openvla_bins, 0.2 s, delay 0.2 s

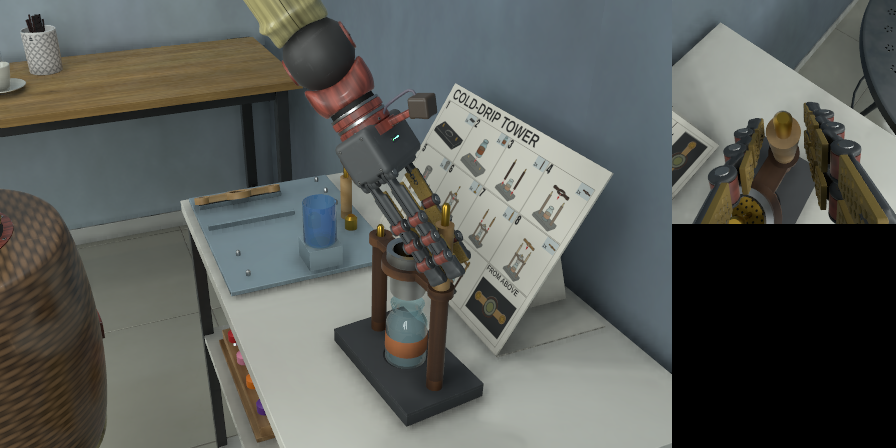R 131 37 836, 54 83 9, -50 41 -77, 36. Base. Camera 664, -2 -88 -48

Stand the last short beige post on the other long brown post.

111 104 130 128 127 128 69 128 128 128
